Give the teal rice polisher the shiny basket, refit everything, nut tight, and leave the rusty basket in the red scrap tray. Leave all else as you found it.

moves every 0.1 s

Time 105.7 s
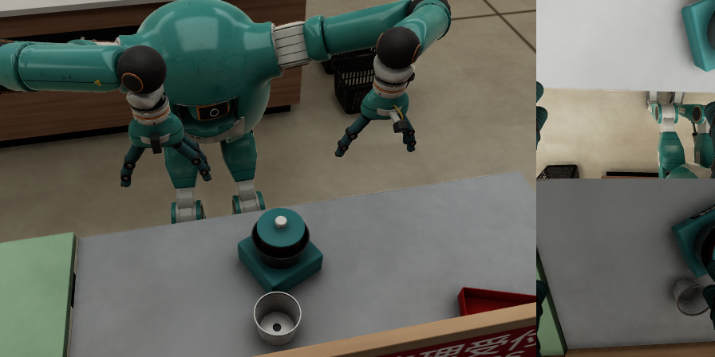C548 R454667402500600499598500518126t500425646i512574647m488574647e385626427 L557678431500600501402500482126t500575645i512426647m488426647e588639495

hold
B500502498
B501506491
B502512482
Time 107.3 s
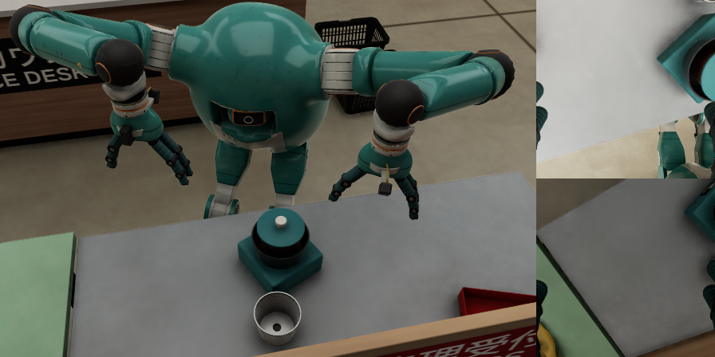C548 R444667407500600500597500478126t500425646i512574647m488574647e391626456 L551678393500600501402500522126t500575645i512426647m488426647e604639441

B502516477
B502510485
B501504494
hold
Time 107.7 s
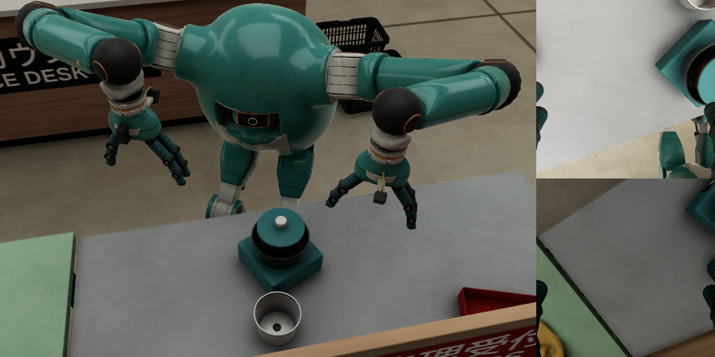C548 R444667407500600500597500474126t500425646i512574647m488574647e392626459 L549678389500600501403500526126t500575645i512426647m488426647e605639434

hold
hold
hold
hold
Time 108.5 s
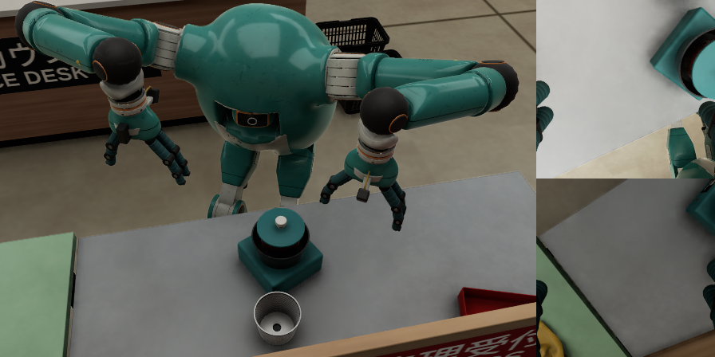C548 R444667407500600500597500474126t500425646i512574647m488574647e392626459 L544680392500600501408500540117t500568646i512434647m488434647e604639433

L466515512500519500500t500490500i500511500m500511500
L462516514500518500500t500493500i500511500m500511500
L461517515500518500500t500494500i500511500m500511500
L460517515500519501500t500494500i500511500m500511500e478494484
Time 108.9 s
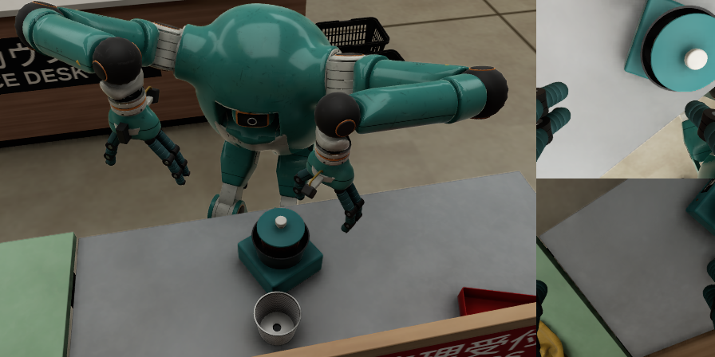C548 R444667407500600500597500474126t500425646i512574647m488574647e392626459 L527687398501600500424501564094t500558646i512447647m488447647e596638426

L461516514500519501500t500494500i500511500m500511500e477493485
L465515513500518501500t500493500i500511500m500511500
L469514511500518500500t500492500i500511500m500511500
L475510509500519500500t500491500i500512500m500512500
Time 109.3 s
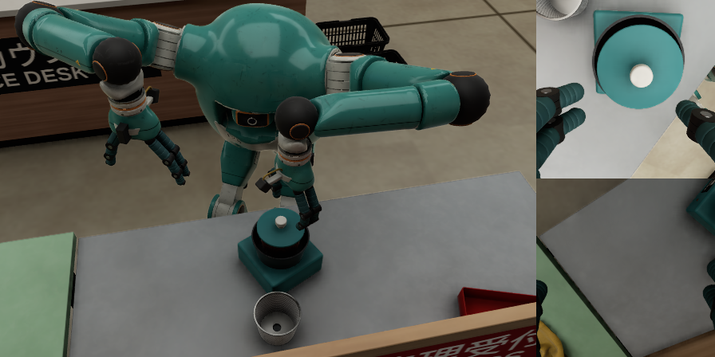C548 R443667407500600500597500474126t500425646i512574647m488574647e392626459 L512694403501600500445500583073t500550646i512460647m488460647e586636419

L481508507500517501500t500491500i500512500m500512500
L490504504500510501500t500491500i500511500m500511500
L497501501t500491500i500505500m500505500
Lt500489500i500504500m500504500
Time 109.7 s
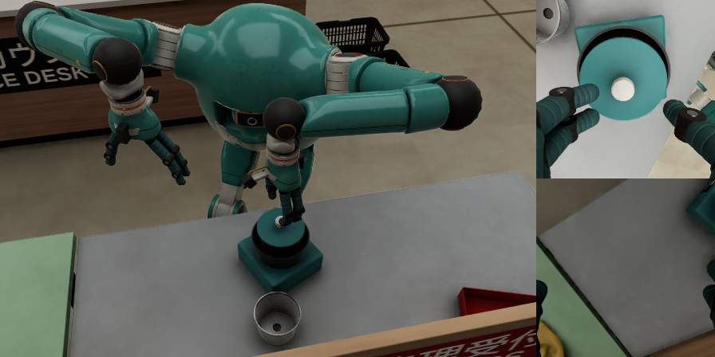C548 R444667407500600500597500474126t500425646i512574647m488574647e392626459 L508695404500600500456500590051t500539646i512471647m488471647e582637416

Li500501500m500501500
Lt500491498i500509498m500509498
L500502500t500496500i500501500m500501500
L501508500t500491498i500506499m500506499
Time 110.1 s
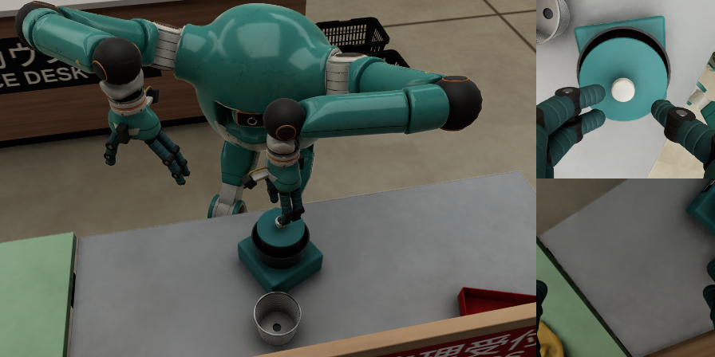C548 R444667407500600500597500474126t500425646i512574647m488574647e392626459 L508696404500600500456500590038t500530645i512475646m488475646e582637416

L501515499t500499500i500497500m500497500
L500519499i500497500m500497500e500504498
L500519500t500498501i500503501m500503501e500504498
L500516500t500489500i500511500m500511500e500504498
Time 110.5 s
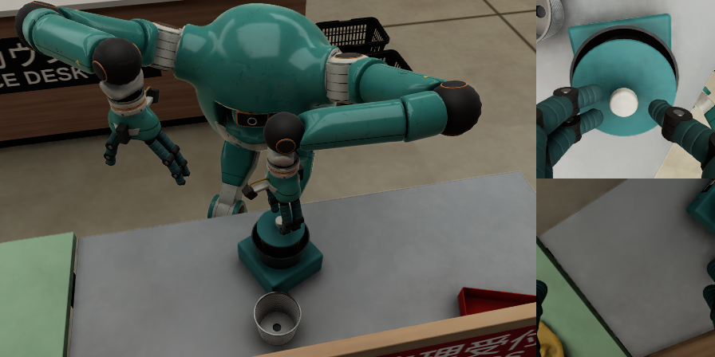C548 R443667407500600500597500474126t500425646i512574647m488574647e392626459 L508704404500600500456500590034t500526645i512475647m488475647e582639415

L500512500t500489500i500512500m500512500
L500506500t500497500i500501500m500501500
Lt500496499i500504499m500504499
Lt500491496i500508497m500507497
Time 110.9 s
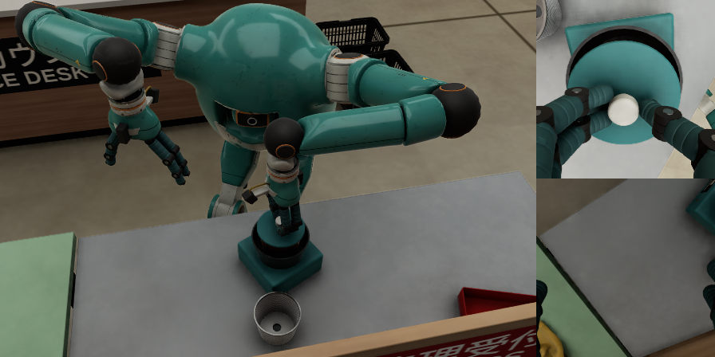C548 R443667407500600500597500474126t500425646i512574647m488574647e392626459 L508706404500600500456500590019t500518645i512483646m488483646e582640415

Lt500485494i500513496m500513496
Lm500511496
hold
L500498500500501500500
L498488497500503500500
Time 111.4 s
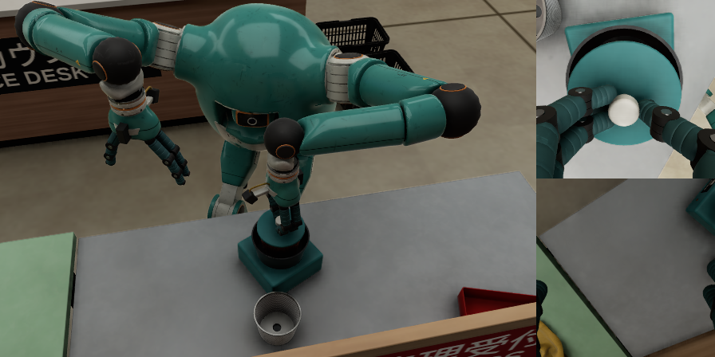C548 R444667407500600500597500474126t500425646i512574647m488574647e392626459 L508706404500600500456500590015t500517644i512485646m488485646e582640415

L495479493500506500500
L488481485500510500500
L480489475500513500500
L473496466500514500500e469501487
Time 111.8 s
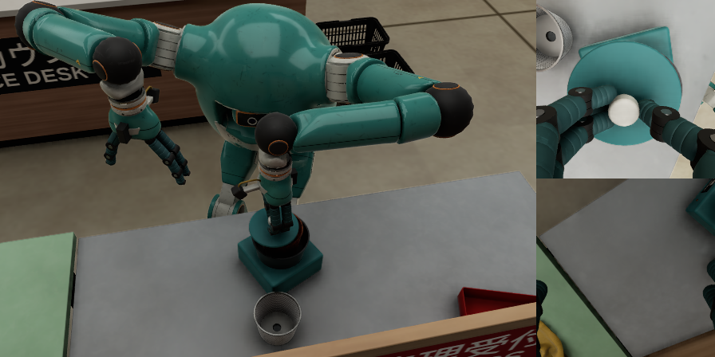C548 R444667407500600500597500474126t500425646i512574647m488574647e392626459 L503699397500600500469500595015t500517644i512485646m488485646e576639413

L470501460499514500500e464503486
L469507459499514500500e462508486
L469513460500514500500e461514486
L471522462499514500500e462518487
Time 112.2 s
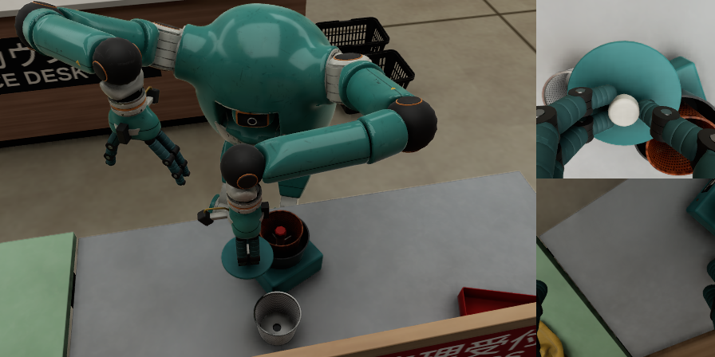C548 R443667407500600500597500474126t500425646i512574647m488574647e392626459 L490701380500600501490499600015t500517644i512485646m488485646e559642406

L473529465499514501500e464520489
L475533466499514501500
L477535468499514500500
L480540473499515500500
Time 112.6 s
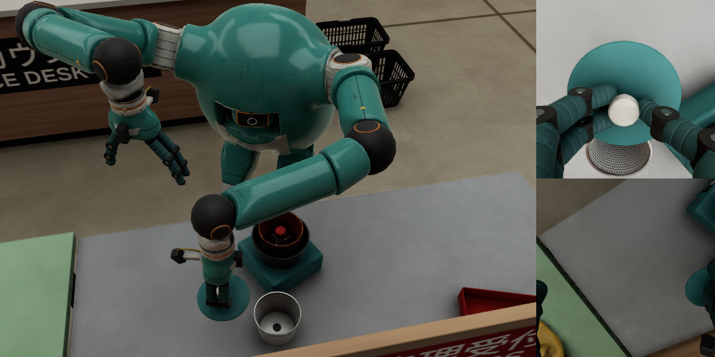C548 R444667407500600500597500474126t500425646i512574647m488574647e392626459 L479715365500600501512499599015t500517644i512485646m488485646e543652402

L483544478499515500500
L489543485499513500500
L493538491499512501500
L497530495499507501500
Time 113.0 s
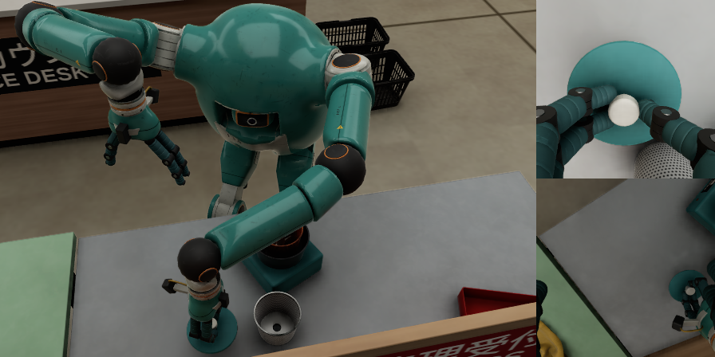C548 R443667407500600500597500474126t500425646i512574647m488574647e392626459 L474733358500600500532500595015t500517644i512485646m488485646e533665401

L499523498
L500512499
L500503500
hold
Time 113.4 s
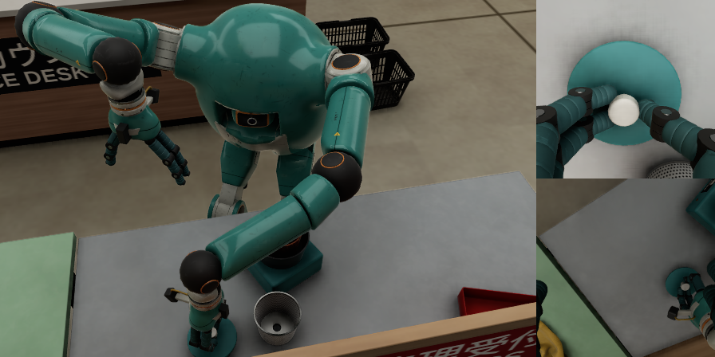C548 R444667407500600500597500474126t500425646i512574647m488574647e392626459 L474739357500600500534500594015t500517644i512485646m488485646e533668401

L500500500
hold
L500502500
L500504500
L500506500
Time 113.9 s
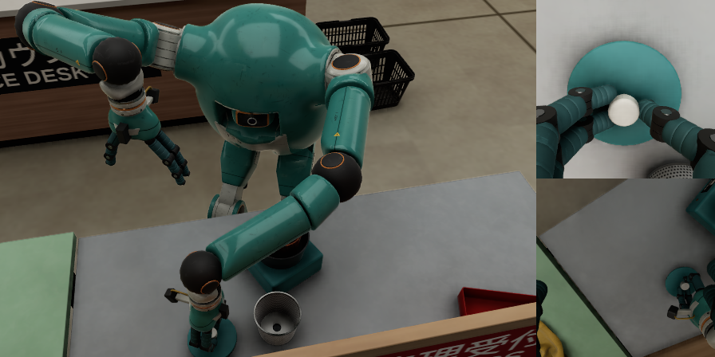C548 R444667407500600500597500474126t500425646i512574647m488574647e392626459 L474740357500600500534500594015t500517644i512485646m488485646e533669401

L500506500
L500506500
L500500500
hold
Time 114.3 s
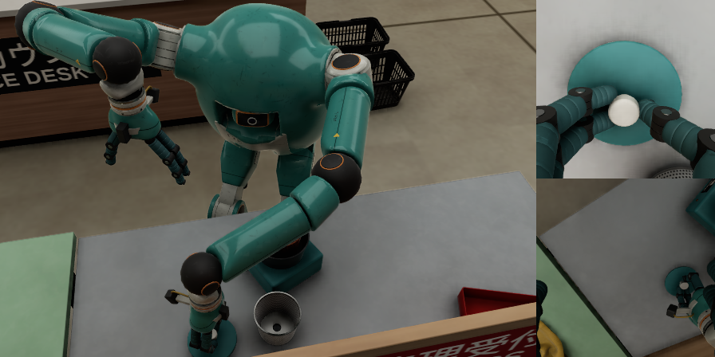C548 R444667407500600499597500474126t500425646i512574647m488574647e392626459 L474741357500600500534500594015t500517644i512485646m488485646e533669401

L500500500
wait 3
Lt500491497i500507498m500506498
Lt500498500i500502500m500501500
Lt500501500i500499500m500499500
L500500500t500502500i500498500m500498500
L500498500t500503500i500496500m500497500
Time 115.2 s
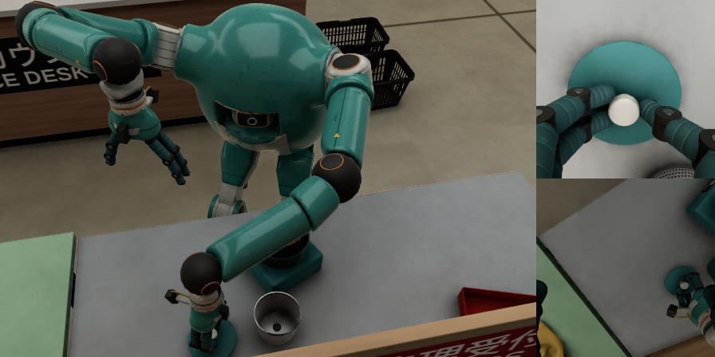C548 R444667407500600500597500474126t500425646i512574647m488574647e392626459 L474741357500600500534500594020t500519645i512483646m488483646e533669401

L500496500t500505500i500493500m500494500
L500493500t500509500i500490500m500490500
L500489501500501500500t500507500
L501482502500503500500
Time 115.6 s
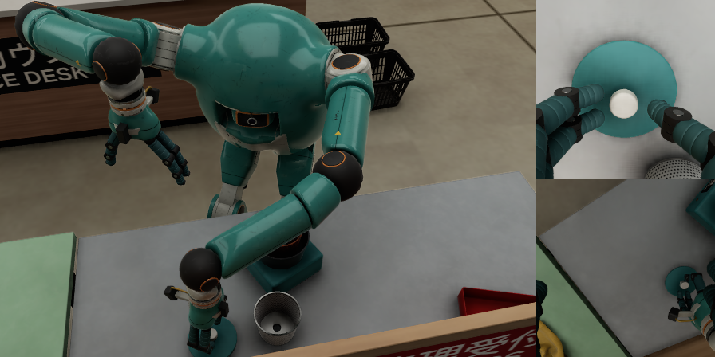C548 R444667407500600500597500474126t500425646i512574647m488574647e392626459 L474737357500600500535500594037t500527645i512474646m488474646e533667401

L504476505500505499500t500496500i500504500m500503500
L510470513500508499500t500497500i500503500m500503500
L516467521500512500500m500502500
L521466526500513500500t500498500i500502500m500502500
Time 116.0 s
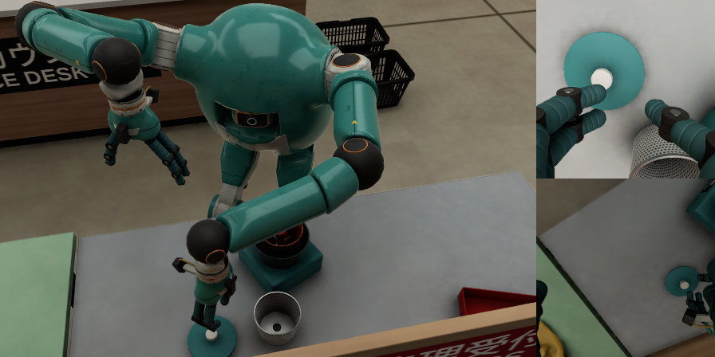C548 R443667407500600500597500474126t500425646i512574647m488574647e392626459 L479724364500600499548501588032t500525645i512476646m488476646e541659401

L523467528500513500500t500492498i500506499m500506499
L523468529501514500500t500499500i500501500m500501500
L523469530501514500500t500494499i500505499m500505499
L524471531501513499500t500502502i500499501m500499501e532480510
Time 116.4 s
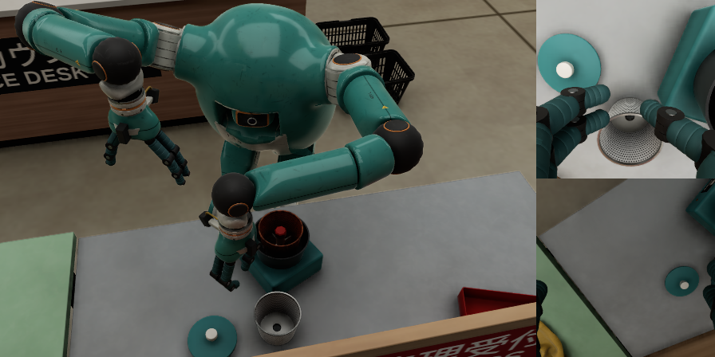C548 R443667407500600500597500474126t500425646i512574647m488574647e392626459 L489710377499600499565501576023t500520644i512480646m488480646e557651403

L525474533500513499500t500502501
L527483536500513500500
L529492536501513500500i500499500
L528498534501514499500
